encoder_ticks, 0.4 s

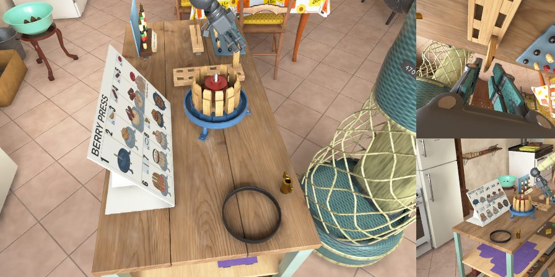R joints 145 56 9 111 -49 -83 32, 500 -467 131, -57 12 -81, -21 -98 0, 25. Torso joints 647. Base. Camera 908 414 726, -19 -61 -77, -95 32 -1
3698,2691,2154,3314,1486,1103,2413,25,647,0,0,2048

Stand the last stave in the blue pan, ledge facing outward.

3698,2688,2153,3317,1483,1108,2418,0,646,0,0,2048
